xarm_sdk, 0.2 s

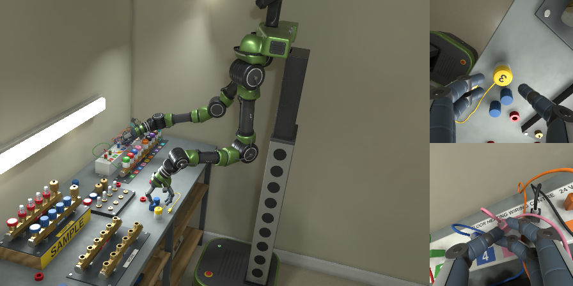R 769 -38 102, 74 7 -67, -18 -93 -31, 0, tips 0 -5 142, 12 15 147, -12 -5 140. L 361 450 89, 3 -5 -100, 87 50 0, 50, tips 0 34 146, 12 -33 147, -12 -33 147. Base. Camera -161 1931 1119, 18 -89 -41, -96 -24 10
right.set_servo_cartesian([769.1, -37.9, 102.2, -155.5, -42.6, -28.3])
right.set_gripper_position(0)
right.move_thumb(0.0, -4.5, 141.8)
right.move_index(11.5, 14.6, 147.4)
right.move_middle(-11.5, -5.0, 140.4)
left.set_servo_cartesian([361.3, 450.5, 89.3, 179.9, 3.1, 119.7])
left.set_gripper_position(334)
left.move_thumb(0.0, 33.9, 145.5)
left.move_index(11.5, -32.7, 146.5)
left.move_middle(-11.5, -32.8, 146.5)
base.move(0.0, 0.0, 0.0)

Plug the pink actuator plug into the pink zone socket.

right.set_servo_cartesian([767.7, -36.9, 89.3, -155.7, -42.0, -28.0])
right.move_thumb(0.0, 25.4, 119.9)
right.move_index(11.5, -20.9, 128.2)
right.move_middle(-11.5, -20.1, 130.2)
left.set_servo_cartesian([362.1, 450.7, 88.8, 179.9, 3.1, 119.7])
left.set_gripper_position(337)
left.move_thumb(0.0, 34.1, 145.5)
left.move_index(11.5, -33.0, 146.6)
left.move_middle(-11.5, -33.1, 146.6)
